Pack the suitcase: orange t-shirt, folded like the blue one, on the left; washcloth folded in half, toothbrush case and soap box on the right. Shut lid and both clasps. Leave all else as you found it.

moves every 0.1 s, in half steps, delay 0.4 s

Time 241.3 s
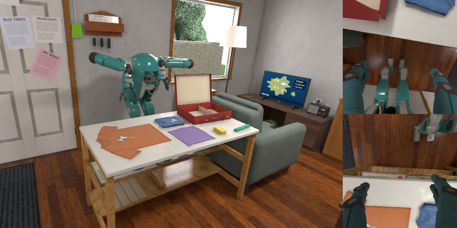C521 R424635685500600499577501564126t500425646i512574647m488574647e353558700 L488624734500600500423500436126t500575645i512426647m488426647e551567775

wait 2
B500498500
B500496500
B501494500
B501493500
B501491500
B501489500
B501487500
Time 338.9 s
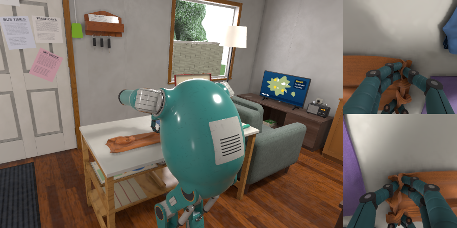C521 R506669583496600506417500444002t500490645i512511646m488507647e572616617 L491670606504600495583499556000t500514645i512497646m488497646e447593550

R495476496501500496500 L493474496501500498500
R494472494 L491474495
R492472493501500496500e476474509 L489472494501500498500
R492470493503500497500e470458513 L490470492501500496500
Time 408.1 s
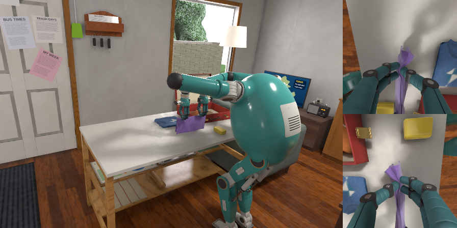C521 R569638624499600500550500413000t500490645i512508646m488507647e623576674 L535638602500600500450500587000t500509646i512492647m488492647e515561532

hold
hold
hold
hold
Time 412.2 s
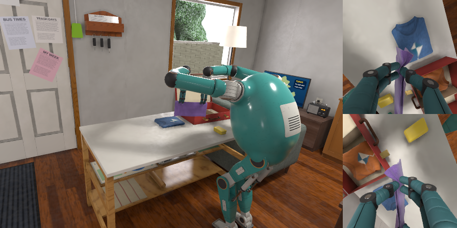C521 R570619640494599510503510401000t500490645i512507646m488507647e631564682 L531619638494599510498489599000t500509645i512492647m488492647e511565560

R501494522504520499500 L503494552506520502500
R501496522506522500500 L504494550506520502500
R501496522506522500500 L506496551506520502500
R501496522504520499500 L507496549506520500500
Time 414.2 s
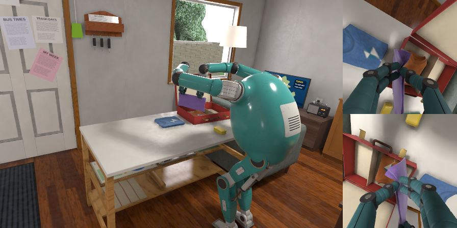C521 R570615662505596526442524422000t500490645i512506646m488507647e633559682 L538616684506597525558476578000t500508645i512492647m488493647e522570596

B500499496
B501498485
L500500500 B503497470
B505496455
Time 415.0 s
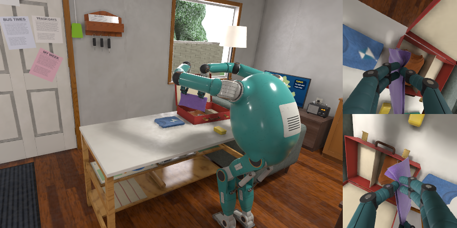C521 R575615666506596526439524425000t500490645i512506646m488507647e638559684 L543615689507596526561476575000t500508645i512492647m488493647e523570602

B506493431
B506494437
B505495447
B504495458
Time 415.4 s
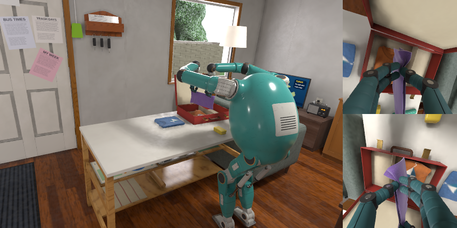C521 R598615685511596524424524440000t500490645i512506646m488507647e667559688 L572616714512596523576476560000t500508645i512492647m488493647e535570637

R499500496 B503497471
B501499486
hold
hold
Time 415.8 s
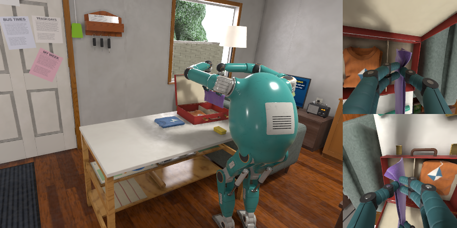C521 R618615696515596521415524453000t500491645i512506646m488507647e683559688 L597616729516597521585476547000t500508645i512492647m488493647e546570655

hold
hold
hold
hold
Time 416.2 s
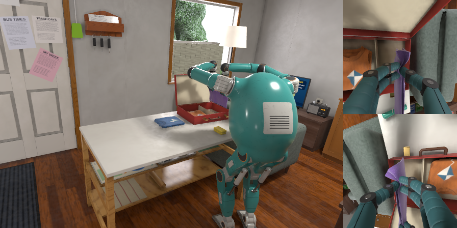C521 R625615698516596521413524458000t500491645i512506646m488507647e690559687 L606616732517597520588476542000t500508645i512492647m488493647e551570662

R500500500500500500500 L500500500
R500500500 L500500500
hold
hold
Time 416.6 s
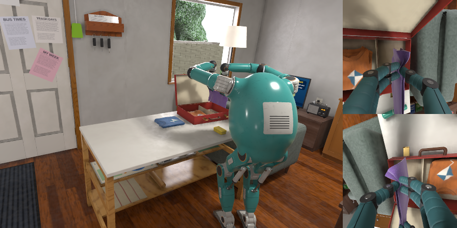C521 R625615698516596521413524458000t500491645i512506646m488507647e689559687 L606616732517596520587476542000t500508645i512492647m488493647e551570662

hold
hold
hold
hold
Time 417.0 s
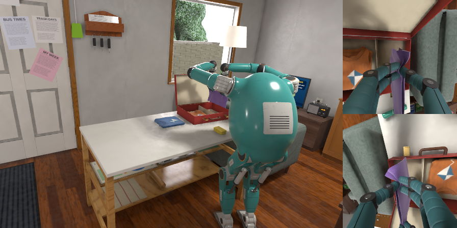C521 R625615698516596521413524458000t500491645i512506646m488507647e689559687 L606616732517596520587476542000t500508645i512492647m488493647e551570662

hold
hold
hold
hold
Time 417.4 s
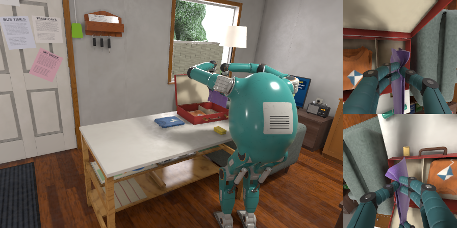C521 R625615698516596521413524458000t500491645i512506646m488507647e689559687 L606616732517596520587476542000t500508645i512492647m488493647e551570662

hold
hold
hold
hold
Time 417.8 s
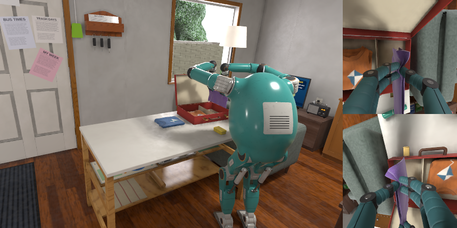C521 R625615698516596521413524458000t500491645i512506646m488507647e689559687 L606616732517596520587476542000t500508645i512492647m488493647e551570662

hold
hold
hold
hold
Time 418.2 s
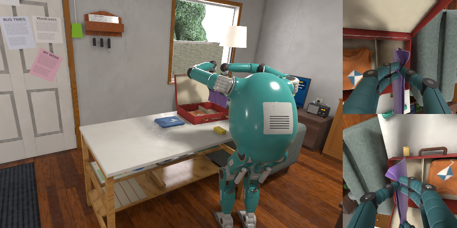C521 R625615698516596521413524458000t500491645i512506646m488507647e689559687 L606616732517596520587476542000t500508645i512492647m488493647e551570662

hold
hold
hold
hold
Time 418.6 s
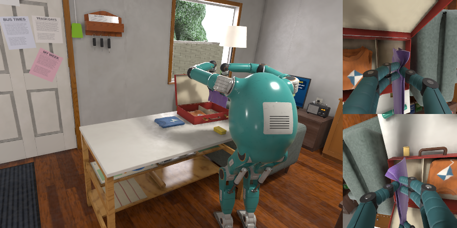C521 R625615698516596521413524458000t500491645i512506646m488507647e689559687 L606616732517596520587476542000t500508645i512492647m488493647e551570662

hold
hold
hold
hold
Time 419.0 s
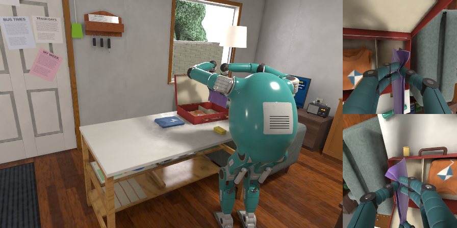C521 R625615698516596521413524458000t500491645i512506646m488507647e689559687 L606616732517596520587476542000t500508645i512492647m488493647e551570662

R503500503 L502500507
R505502510499498497500 L504500512500498500500
R507504515 L505502516
R507504517 L506504519501498498500
R508506520501500498500 L508506520501500498500
R509508522 L509508522501500498500
R511512523501502496500 L509512522501500496500
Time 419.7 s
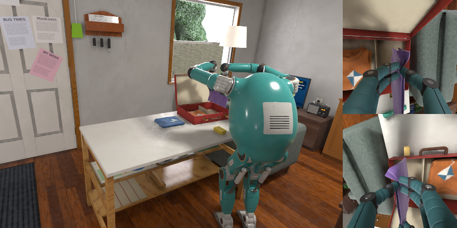C521 R625615699517596521413524457000t500491645i512506646m488506647e690559687 L607616733517596520587476543000t500508645i512492647m488493647e552570662

R511514523 L511514523
R510516520501500496500 L510516520503500497500
R512516519504500495500 L512516519503500497500
R512520515504500495500 L511520517504500495500
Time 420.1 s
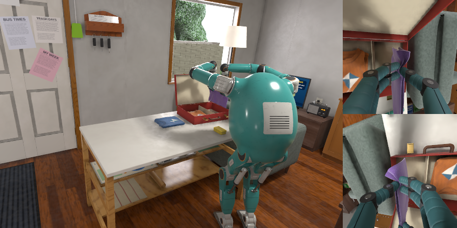C521 R627617703518596521414525457000t500491645i512506646m488506647e690560687 L608617738518596520586475543000t500508645i512492647m488493647e556571665

R513522513501500496500 L513522513504502495500
R511526510502500494500 L509526510504502495500
R512530508504500493500 L510528508504500493500
R509534505504500493500 L509532505503500492500
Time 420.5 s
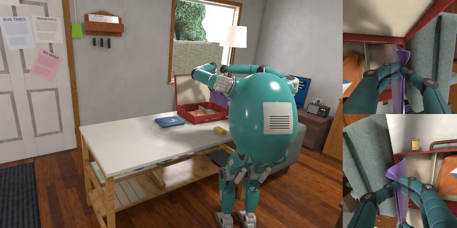C521 R629620708521595522414529458000t500491645i512506646m488506647e691562688 L611620742521595521586472543000t500508645i512492647m488493647e559573666

R509536503504500493500 L509534505503500492500
R509532503503500492500 L509534505504500493500
R509530503502500494500 L509530505504500495500
R509524503504500495500 L507524504504500495500
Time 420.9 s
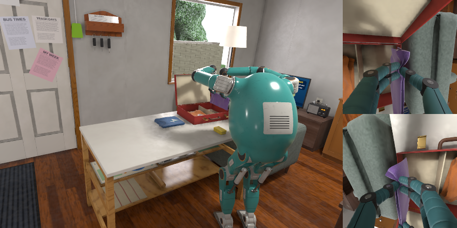C521 R632625710525594524415533458000t500491645i512506646m488506646e691565688 L613626744525594524585467542000t500508645i512492647m488493646e560577667

R509522503 L509522505
R507520504501500496500 L507520504501500496500
R507518504501502496500e496502499 L507518504501500496500
R506512502 L505512504
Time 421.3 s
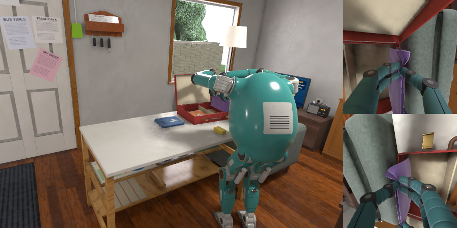C521 R634633712530592526417538459000t500490645i512506646m488506646e690569688 L616633746530592526583462541000t500508645i512493646m488493646e560582666

R504508501501500498500 L504508501503500499500
L502506501
hold
R500500500
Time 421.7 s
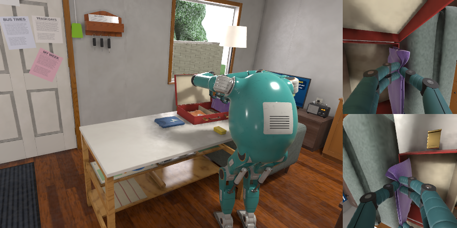C521 R636637713532591527418541460000t500490645i512506646m488506646e689571688 L617638746532591527582459540000t500508645i512493646m488493646e560585666

hold
hold
R501500498
hold
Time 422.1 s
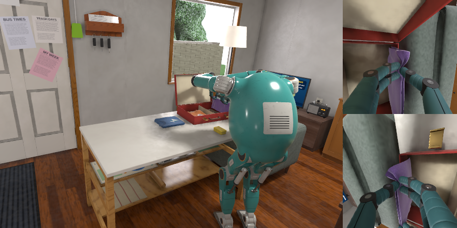C521 R636638713533590528419542460000t500490645i512506646m488506646e689571688 L618639747533590528581458540000t500508645i512493646m488493646e560586666

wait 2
R498504499 L498504499
R497508497 L496508501498500499500
R497512497 L494510500
R495512496501500503500 L494512498
R493514496 L493514496
R493514496499500502500 L493514496499500502500
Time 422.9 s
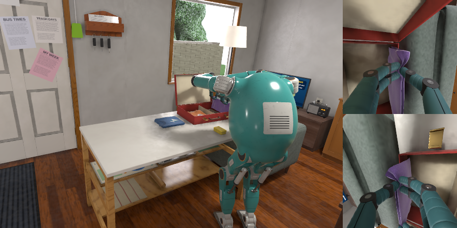C521 R636639713533590528419542460000t500490645i512506646m488506646e689571688 L618639747533590528581458540000t500508645i512493646m488493646e560586666

R491516495497500501500 L491514497499500504500
R489516494497500503500 L487516495499500504500
R486516491498500506500 L484516492499500504500
R484516490498500506500 L484518492498500506500
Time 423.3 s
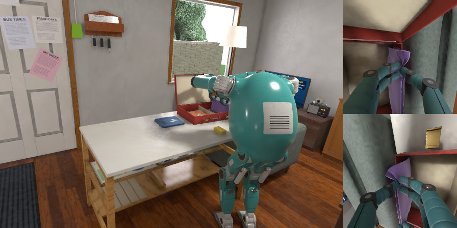C521 R635642712532590528418541460000t500490645i512506646m488506646e688573688 L616642746533590527581458540000t500508645i512493646m488493646e559588665

R482518490498500506500 L482518492497500508500
R480518489496500507500 L482518492497500508500
R481518487495500509500 L480518489495500509500
R481518487495502509500 L480518489495500509500
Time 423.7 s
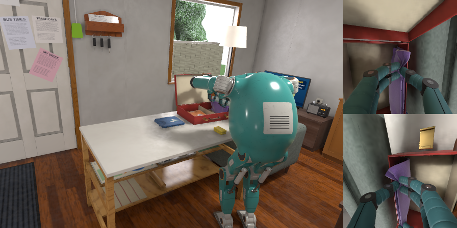C521 R632645711529592527417538459000t500490645i512506646m488506646e687575688 L613646744530592526583461541000t500508645i512493646m488493646e558588665

R481518487497502509500 L480516491497500509500
R480518489497500509500 L480516491497500509500
R480516489495500509500 L480516491495500509500
R480516489495500509500 L480516491495500509500
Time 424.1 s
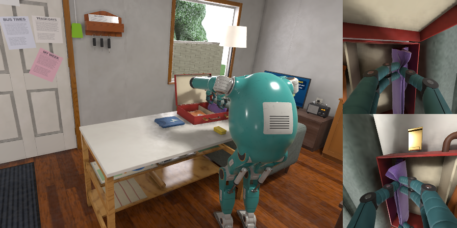C521 R628649708524594524415532458000t500491645i512506646m488506646e686578687 L609650742524594523585468542000t500508645i512493646m488493646e557589664

R481516487495500509500 L482516492495500509500
R483514488495500509500 L482514492497500509500
R484512490497500509500 L484512492497500509500
R484514490497500509500 L484512492497498509500
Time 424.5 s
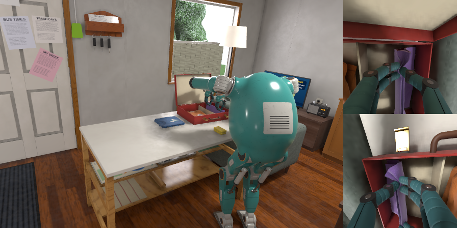C521 R623653706518596521413526457000t500491645i512506646m488506646e685581687 L605654740518596520587475543000t500508645i512493646m488493646e557589664

R484512490495500509500 L484512492496500507500
R486510491495500509500 L486510493496500507500
R488510492496500507500 L485508495497500508500
R489510494496500507500 L489506496497500508500
